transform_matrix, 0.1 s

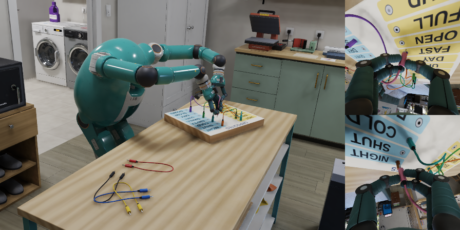R 620 23 113, 46 23 -86, -15 97 17, 1, tips 0 -12 130, 12 10 132, -12 3 129. L 517 234 94, 19 -41 -89, 66 73 -20, 1, tips 0 12 130, 12 -10 132, -12 -3 129. Base. Camera 1202 -1532 705, -45 82 -35, 87 50 6
right matrix: -0.872 -0.154 0.464 0.620 -0.052 0.973 0.226 0.023 -0.486 0.173 -0.857 0.113; gripper: 0.001; thumb: 0.000 -0.012 0.130; index: 0.012 0.010 0.132; middle: -0.012 0.003 0.129
left matrix: -0.729 0.657 0.190 0.517 0.549 0.728 -0.410 0.234 -0.408 -0.195 -0.892 0.094; gripper: 0.001; thumb: 0.000 0.012 0.130; index: 0.012 -0.010 0.132; middle: -0.012 -0.003 0.129
base: 0.000 0.000 0.000

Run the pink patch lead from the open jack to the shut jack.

right matrix: -0.867 -0.163 0.471 0.621 -0.054 0.970 0.236 0.023 -0.496 0.179 -0.850 0.098; gripper: 0.000; thumb: 0.000 -0.006 0.127; index: 0.012 0.002 0.128; middle: -0.012 0.002 0.129
left matrix: -0.730 0.657 0.189 0.517 0.549 0.728 -0.410 0.234 -0.407 -0.196 -0.892 0.093; gripper: 0.000; thumb: 0.000 0.006 0.126; index: 0.012 -0.002 0.128; middle: -0.012 -0.002 0.128
